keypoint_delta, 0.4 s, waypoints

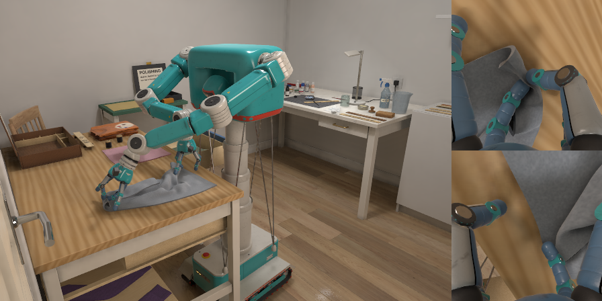R -171 568 1319, 3 100 -3, -89 5 45, 56, tips 0 -35 123, 95 0 110, 0 34 123, -95 0 110. L -419 548 1018, -53 76 -36, -56 -64 -52, 0, tips 0 8 120, 75 0 121, 0 -5 118, -76 0 122. Base. Camera 1383, -1 35 94, 100 2 0

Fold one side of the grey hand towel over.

R509493495496504503482496512t500500500i501500499m500506502r499500499 L499500500504503502499497498t500482487i501500500m500522481r500500500 B500500500
